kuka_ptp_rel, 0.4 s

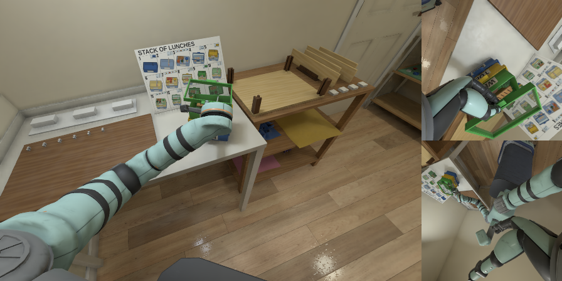R joints 140 135 -75 81 -60 152 -66, 140 -454 629, 38 83 41, -28 53 -80, 81, tips 13 -10 103, 18 89 104, 3 90 105. L joints 48 25 -33 105 36 -122 -78, 600 182 204, 93 37 5, -5 -2 100, 0, tips 11 -31 104, 18 -42 105, 5 -44 104. Torso joints 246. Base. Head 16 42. Camera 136 20 570, 63 21 -75, 28 -96 -4

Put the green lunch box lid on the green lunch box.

R: PTP_REL {A1 0.05, A2 -0.02, A3 -0.10, A4 -0.11, A5 -0.19, A6 0.20, A7 -0.21}
L: PTP_REL {A1 0.16, A2 -0.26, A3 -0.55, A4 -0.67, A5 -0.50, A6 0.52, A7 0.20}
